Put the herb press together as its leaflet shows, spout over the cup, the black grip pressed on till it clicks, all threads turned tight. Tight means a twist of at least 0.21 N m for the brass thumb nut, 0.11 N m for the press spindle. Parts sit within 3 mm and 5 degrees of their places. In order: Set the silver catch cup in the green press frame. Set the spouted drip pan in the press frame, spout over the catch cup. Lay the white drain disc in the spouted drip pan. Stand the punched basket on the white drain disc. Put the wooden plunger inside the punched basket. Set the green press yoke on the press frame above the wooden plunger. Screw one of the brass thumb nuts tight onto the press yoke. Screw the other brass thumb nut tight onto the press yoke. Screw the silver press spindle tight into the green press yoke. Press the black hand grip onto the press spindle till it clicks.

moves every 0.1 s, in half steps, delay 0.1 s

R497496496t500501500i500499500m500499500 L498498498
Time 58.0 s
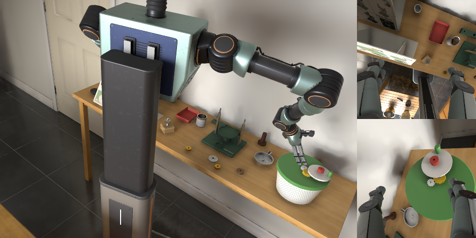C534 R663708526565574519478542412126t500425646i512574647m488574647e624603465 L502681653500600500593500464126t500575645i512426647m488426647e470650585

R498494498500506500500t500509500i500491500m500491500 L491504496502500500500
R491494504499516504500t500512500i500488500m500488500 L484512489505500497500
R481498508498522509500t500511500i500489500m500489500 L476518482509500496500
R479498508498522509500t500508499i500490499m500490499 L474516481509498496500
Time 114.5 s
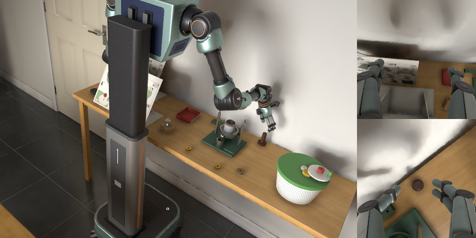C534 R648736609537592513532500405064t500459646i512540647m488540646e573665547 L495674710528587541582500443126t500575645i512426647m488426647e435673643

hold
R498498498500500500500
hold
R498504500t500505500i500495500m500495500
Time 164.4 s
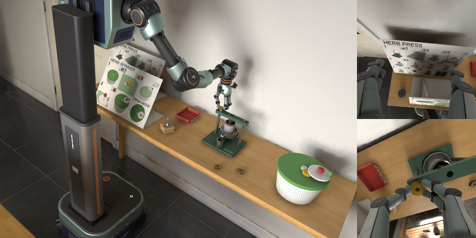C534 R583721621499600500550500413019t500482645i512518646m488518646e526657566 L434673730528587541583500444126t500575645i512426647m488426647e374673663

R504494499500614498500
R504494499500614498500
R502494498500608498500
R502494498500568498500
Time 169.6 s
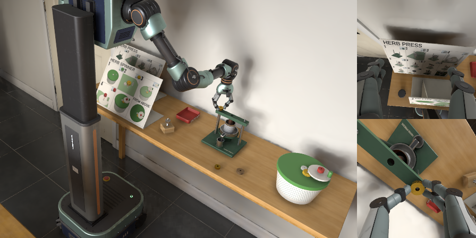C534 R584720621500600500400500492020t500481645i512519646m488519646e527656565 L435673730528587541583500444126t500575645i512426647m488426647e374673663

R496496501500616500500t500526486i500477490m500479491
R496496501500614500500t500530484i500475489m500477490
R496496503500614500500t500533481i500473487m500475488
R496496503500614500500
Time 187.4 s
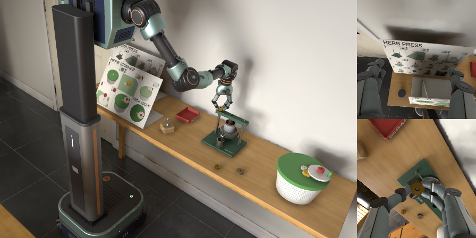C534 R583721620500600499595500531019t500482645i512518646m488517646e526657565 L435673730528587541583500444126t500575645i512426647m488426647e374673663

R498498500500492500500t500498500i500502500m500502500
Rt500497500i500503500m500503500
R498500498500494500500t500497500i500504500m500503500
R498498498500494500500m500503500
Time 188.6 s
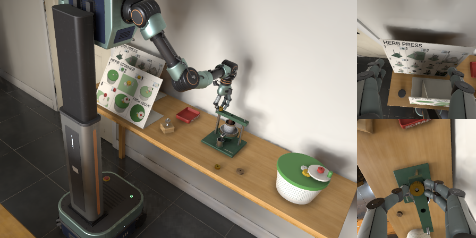C534 R583721620500600499573501568032t500475645i512524647m488524646e526657565 L435673730528587541583500444126t500575645i512426647m488426647e374673663

R500496498t500505500i500495500m500496500
R500496500i500495500m500496500
R500496500502500500500t500502500i500495500m500496500
R500496502t500500499i500495500m500496500
Ri500495500m500496501
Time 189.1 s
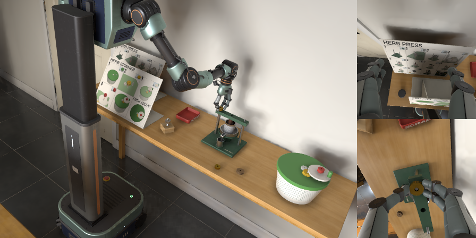C534 R583721620500600500573500568025t500478646i512520647m488520646e526657565 L434673730528587541583500444126t500575645i512426647m488426647e374673663

Ri500500499m500496501
Rt500501500m500495500
Rt500501500i500498499m500499499
Rt500514495i500488496m500489495
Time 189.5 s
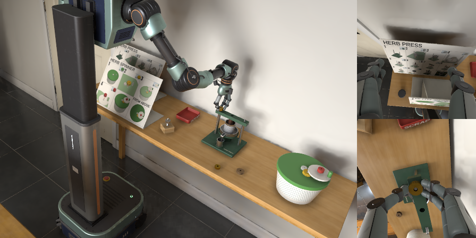C534 R584721621500600500573500568025t500476645i512518646m488517647e526657565 L435673730528587541583500444126t500575645i512426647m488426647e374673663

R498498498t500526489i500479493m500481492
Rt500524490i500482493m500483493
Rt500526488i500480492m500481492
Rt500526488
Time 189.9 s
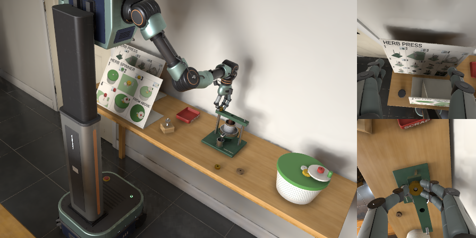C534 R584721621500600500573500568020t500477645i512515646m488515646e526657565 L435673730528587541583500444126t500575645i512426647m488426647e374673663

Rt500527487i500480491
Ri500479491m500480491
Rt500528487i500478490
hold
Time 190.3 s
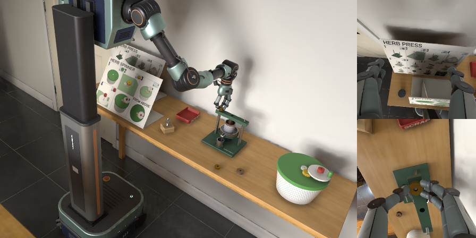C534 R584721621500600500573500568020t500478645i512515646m488514646e526657565 L435673730528587541583500444126t500575645i512426647m488426647e374673663

hold
R496494501
hold
Rt500529486i500477490m500479491
Rt500532483i500474488m500476489
Rt500534481i500472486m500475487
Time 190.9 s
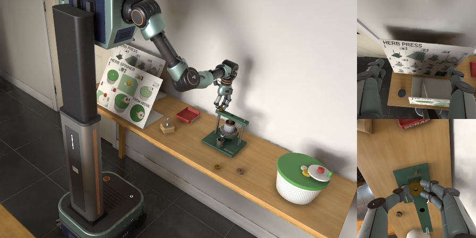C534 R584721621500600500573500568019t500478645i512515646m488514646e526657565 L435673730528587541583500444126t500575645i512426647m488426647e374673663

R498496500500508498500
R496494501500520498500
R496494501500530500500m500475488
R498494500500534502500
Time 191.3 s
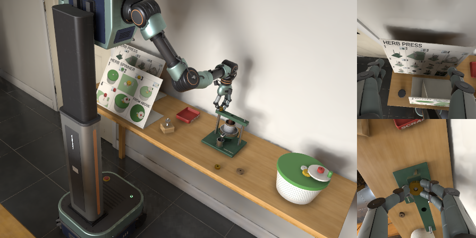C534 R584721621501600500579499561019t500478644i512515646m488514646e526657565 L435673730528587541583500444126t500575645i512426647m488426647e374673663

R498494500500534500500
R496494503500534500500
R496494503500526500500
hold
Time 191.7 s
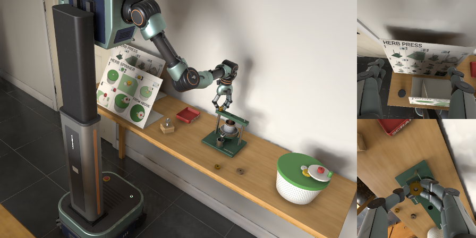C534 R583721621500600500590500543019t500478644i512515646m488514646e526657565 L435673730528587541583500444126t500575645i512426647m488426647e374673663

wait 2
Rt500518493i500486495m500486495
R498496500500496500500t500499500i500499500m500499500
Rt500499500i500501500m500501500
R498496498500496500500t500498500i500503500m500503500
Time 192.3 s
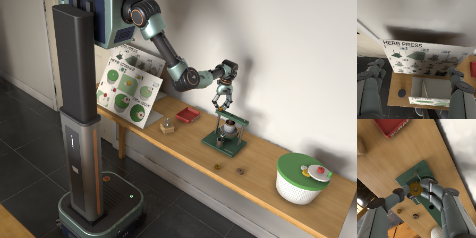C534 R583721621500600500592500538020t500478644i512514646m488515647e526657565 L435673730528587541583500444126t500575645i512426647m488426647e374673663

R496496499500494500500t500498500i500504500m500504500
hold
R498498498500496500500m500502499
R498498498500488500500i500505500m500505500
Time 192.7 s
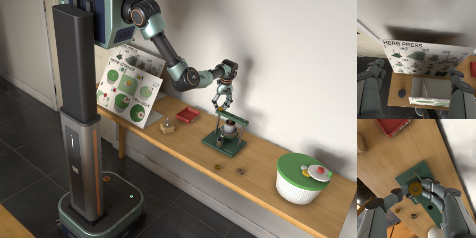C534 R583721621500600500591500542027t500474645i512518646m488519647e526657565 L435673730528587541583500444126t500575645i512426647m488426647e374673663

R498498498500456500500t500501500i500505500m500505500
R498498498500428500500i500505500
R498498498500444500500
R498498498500478500500
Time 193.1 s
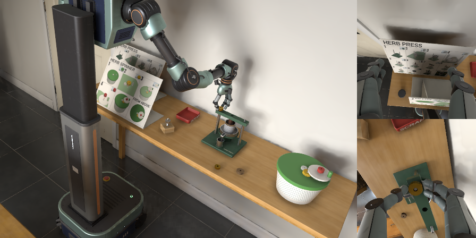C534 R583721621500600500575500567032t500474645i512523646m488523647e526656565 L435673730528587541583500444126t500575645i512426647m488426647e374673663

Rt500500501
hold
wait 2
Rt500506500i500495500m500495500
hold
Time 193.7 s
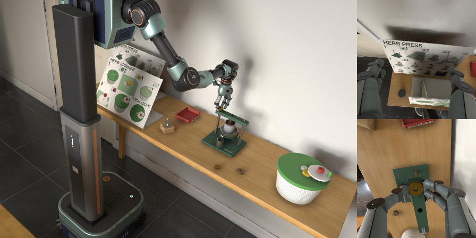C534 R583721621500600500568500573033t500474646i512524646m488524647e526656565 L435673730528587541583500444126t500575645i512426647m488426647e374673663

Rt500506500m500495500
R500498500500500498500t500500499i500495500m500495500
Rt500499499i500495500m500495500
Rm500495500
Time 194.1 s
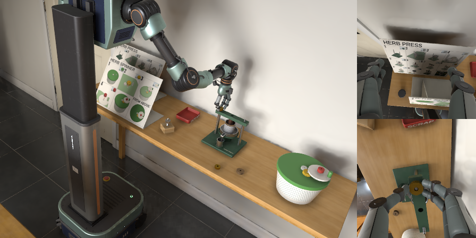C534 R583721621500600500568500573024t500477646i512518647m488518647e526657565 L434673730528587541583500444126t500575645i512426647m488426647e374673663

Ri500495500m500495500
Ri500499500m500494500
Rt500509497i500495498m500495498
Rt500523491i500485493m500485493
Rt500535483i500475488m500476487
Rt500536480i500473486m500473485
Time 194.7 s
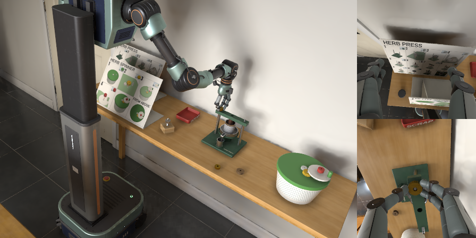C534 R584721621501600500568500573022t500476645i512515646m488514647e526657565 L435673730528587541583500444126t500575645i512426647m488426647e374673663

Rt500536481m500473486
hold
Rt500535481
hold
R500496500500502500500
R500496500500512500500
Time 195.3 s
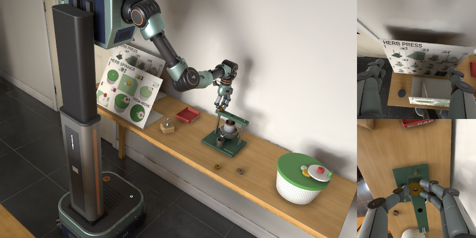C534 R584721621501600500568500573019t500478645i512514646m488513646e526657565 L435673730528587541583500444126t500575645i512426647m488426647e374673663

R500496500500522500500
R500496500500526500500
R498496500500528500500
R498496500500530500500
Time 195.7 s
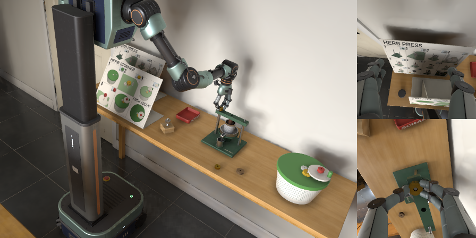C534 R584721621500600500578500562019t500478645i512514646m488513646e526657566 L434673730528587541583500444126t500575645i512426647m488426647e374673663

R498496500500530500500
R498496500500528500500
R498496500500526500500
R498496500500518500500
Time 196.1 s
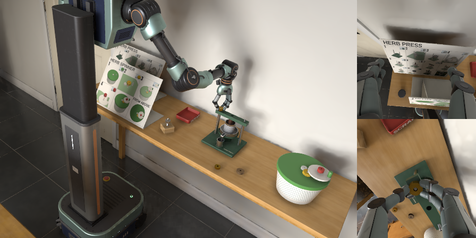C534 R584721621500600500589500545018t500478645i512514646m488514646e526657566 L435673730528587541583500444126t500575645i512426647m488426647e374673663

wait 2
Rt500527487i500480491m500479490
Rt500510497i500493498m500492498
Rt500499500i500501500m500501500
Rt500498500i500502500m500502500
Rt500497500i500503500m500503500
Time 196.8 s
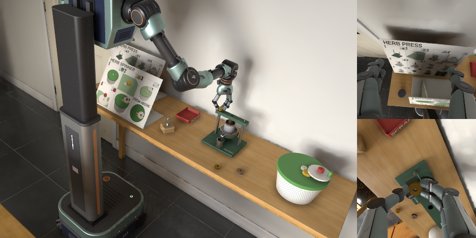C534 R584721621500600500591500541021t500477645i512514646m488515647e526657566 L435673730528587541583500444126t500575645i512426647m488426647e374673663

Rt500497500i500504500m500504500
Rt500488500i500517500m500517499
Rt500486500i500517500m500517499
Rt500491500m500514500
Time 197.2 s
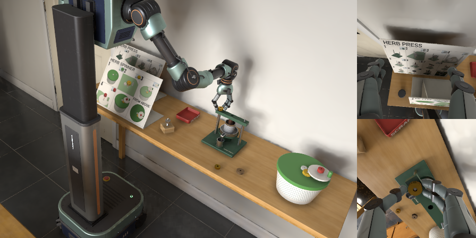C534 R584721621500600500592500540038t500469645i512523646m488524647e526657566 L435673730528587541583500444126t500575645i512426647m488426647e374673663

Rt500499500i500507500
hold
hold
R497492496
R497474484501496494500
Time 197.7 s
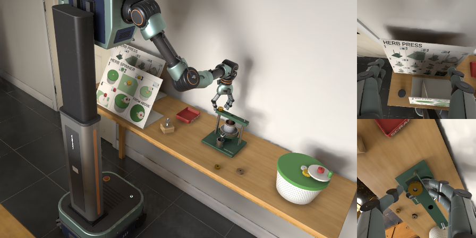C534 R584721621500600500592500540052t500465645i512534646m488534647e526657566 L435673730528587541583500444126t500575645i512426647m488426647e374673663

R496458468503488485500
R493474446503474473500
R490500431502462461500
R488518421499456455500
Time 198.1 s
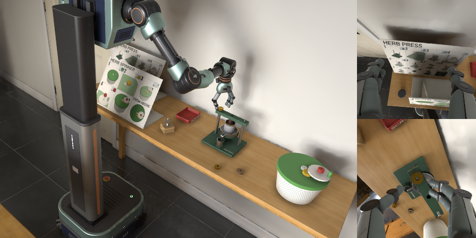C534 R584716617508600501589492546052t500465645i512534646m488534647e527652552 L435674730528587541583500444126t500575645i512426647m488426647e374673663

R486526411490448449500
R487534403478442453500
R487538394466438472500
R490540388457436488500
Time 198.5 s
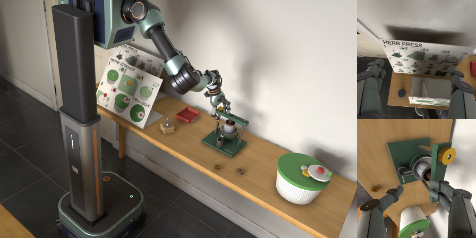C534 R582721596543590505555469578052t500465645i512534646m488534647e523637529 L434673730528587541583500444126t500575645i512426647m488426647e374673663

R492540387453438497500
R491540385452438504500
R493540383453438511500
R493538395461444520500
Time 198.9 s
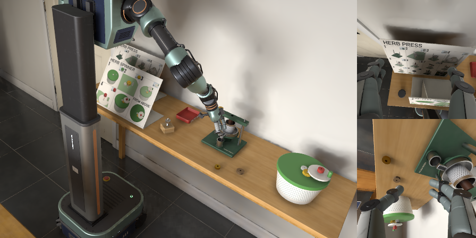C534 R581729575547588498517493598052t500465645i512534646m488534647e523626522 L435674730528587541583500444126t500575645i512426647m488426647e374673663

R495536424475456527500
R498532449487466529500
R498528460494470530500
R499530464496470531500
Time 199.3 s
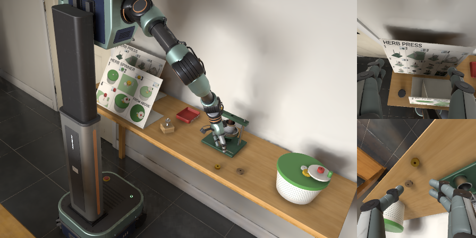C534 R580738555532594493475516596052t500465645i512534646m488534647e524623522 L435673730528587541583500444126t500575645i512426647m488426647e374673663

R502534477500470531500
R500540488502472528500
R499542494504472528500
R498542498504478522500
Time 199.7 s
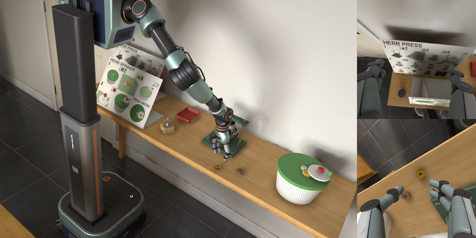C534 R580746549512599496454509588052t500465645i512534646m488534647e522633526 L435673730528587541583500444126t500575645i512426647m488426647e374673663

R496538501505484513500
R496524501501492506500
hold
R498498498500498500500
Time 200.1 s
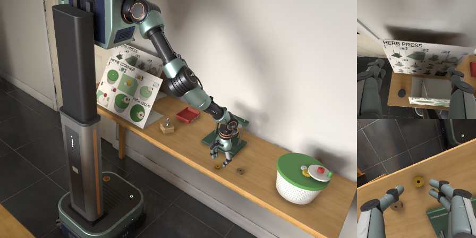C534 R580754549500600500443500582052t500465645i512534646m488534647e521644535 L435673730528587541583500444126t500575645i512426647m488426647e374673663

hold
hold
R497520505t500504500i500496500m500496500
R498544509t500505500i500495500m500495500
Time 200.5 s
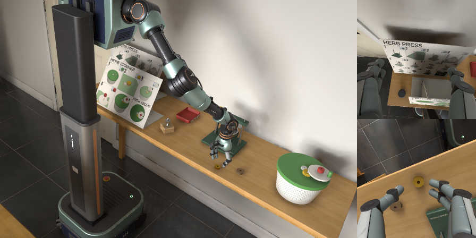C534 R580754549500600500442500582052t500465645i512534646m488534647e521644535 L435673730528587541583500444126t500575645i512426647m488426647e374673663

R496550511m500495500
R497538505t500505500i500496500m500495500
R498522500t500505500i500495500m500495500
R498506498m500495500
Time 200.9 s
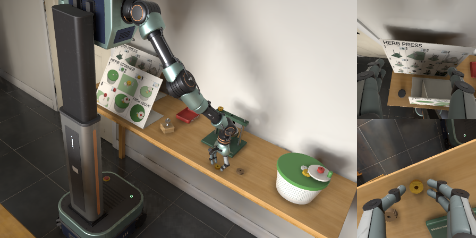C534 R580764551500600500443499582042t500470645i512529646m488529647e521652545 L435673730528587541583500444126t500575645i512426647m488426647e374673663

R498498498t500505500i500496500m500495500
Rt500505500i500496500m500495500
Ri500496500m500495500
Rt500504500i500496500m500495500
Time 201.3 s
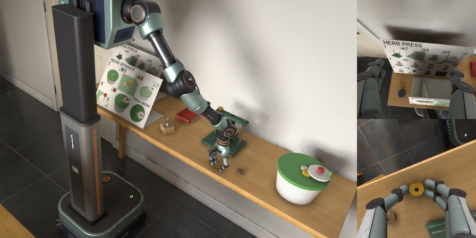C534 R580765550500600500442500582033t500475645i512525646m488524647e521652546 L434673730528587541583500444126t500575645i512426647m488426647e374673663

Rt500504500i500496500m500495500
Rt500505500i500496500m500495500
Rt500499500i500496500m500495500
Rt500501500i500499500m500499500
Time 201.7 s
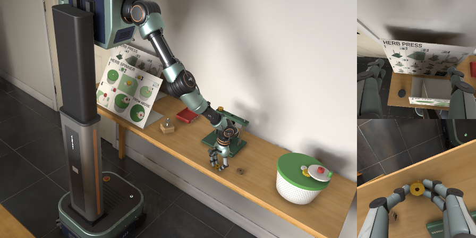C534 R580765551500600500442500582023t500479646i512520647m488519647e521652546 L435673730528587541583500444126t500575645i512426647m488426647e374673663

Rt500505498i500497499m500496498
Rt500511497i500495499m500495498
Rt500512495i500493497m500492497
Rt500511496
Ri500492497m500491497
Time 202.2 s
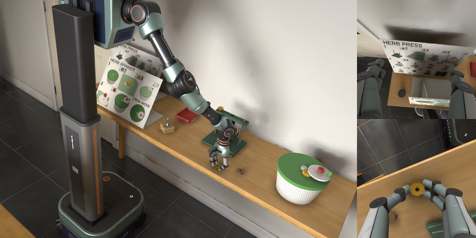C534 R580765550500600500443500582021t500481645i512520647m488518647e521652546 L435673730528587541583500444126t500575645i512426647m488426647e374673663

hold
R498494500500500498500
R503470505496498493500
R508444511495494487500
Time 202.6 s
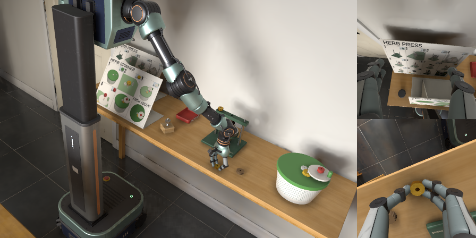C534 R580765551500600500443500582021t500481645i512520646m488518646e521652546 L435673730528587541583500444126t500575645i512426647m488426647e374673663

R513432522493490477500
R520434541491486463500
R528432558489480453500
R536426570492476459500
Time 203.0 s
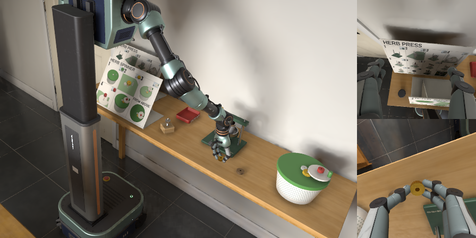C534 R584752555518598495438515577021t500481645i512520646m488518646e518643532 L435673730528587541583500444126t500575645i512426647m488426647e374673663

R547420580495474466500
R553418581496474480500
R554418579496474493500
R554416579498472498500
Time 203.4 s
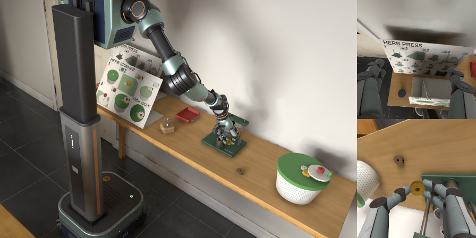C534 R594736571541591496431534564021t500481645i512520646m488518646e521638529 L434673730528587541583500444126t500575645i512426647m488426647e374673663

R550420576498474502500
R546428568496476513500
R544436558495480525500
R539444553494482532500
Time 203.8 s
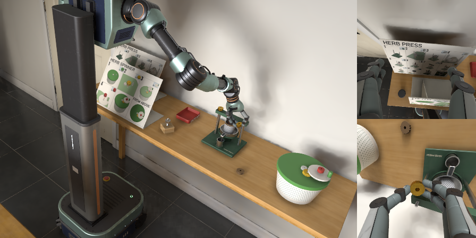C534 R604722586541591501421534551021t500481645i512520646m488518646e530635535 L435673730528587541583500444126t500575645i512426647m488426647e374673663

R534460548496484533500
R529476541496486531500
R526484540496486531500
R516500529497488525500
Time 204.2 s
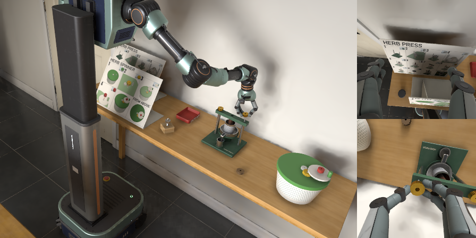C534 R613712598515599502408513538021t500481645i512520646m488518646e537642554 L435673730528587541583500444126t500575645i512426647m488426647e374673663

R505524517497492517500
R498528502498496509500
hold
R497498496
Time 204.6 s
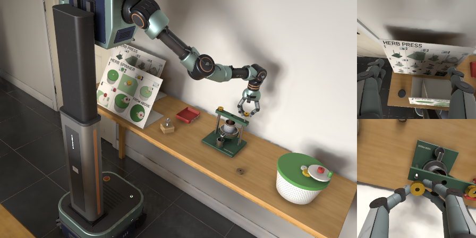C534 R615716602500600500405500532021t500481645i512520646m488518646e542643572 L435674730528587541583500444126t500575645i512426647m488426647e374673663

hold
hold
R498498498
R497498495
